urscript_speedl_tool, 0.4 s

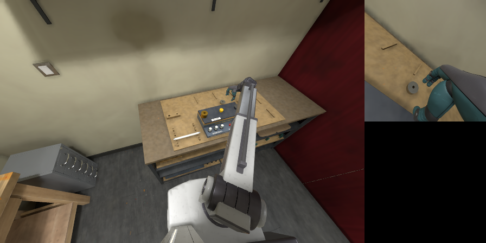R 405 702 794, 1 100 -2, -29 2 96, 60, tips 15 10 122, 24 85 123, 6 85 123, -8 31 78, -19 32 70. Base. Camera 1658, 0 80 60, 100 0 0

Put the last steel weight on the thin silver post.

speedl(in_tool([0.016, 0.115, 0.147, 0.00, 0.00, 0.00]), a=5)
rq_move(92)
set_thumb([0.000, 0.000, 0.000])
set_index([0.000, 0.000, 0.000])
set_middle([0.000, 0.000, 0.000])
set_ring([0.000, 0.000, 0.000])
set_little([0.000, 0.000, 0.000])
set_base([0.000, 0.000, 0.000])
